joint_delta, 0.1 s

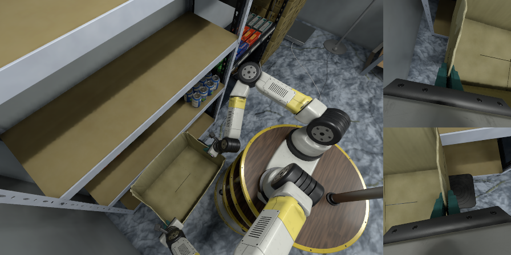R joints 8 86 47 126 46 -75 -57, 469 101 678, 44 4 -90, 12 -99 2, 8. L joints 83 54 22 112 -2 2 -72, 370 560 679, 36 -1 -93, 0 -100 1, 6. Camera 310 477 1724, 28 -37 -89, -77 -64 3

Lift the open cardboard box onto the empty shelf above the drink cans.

R488453564525570475499498 L508428515511512553511497
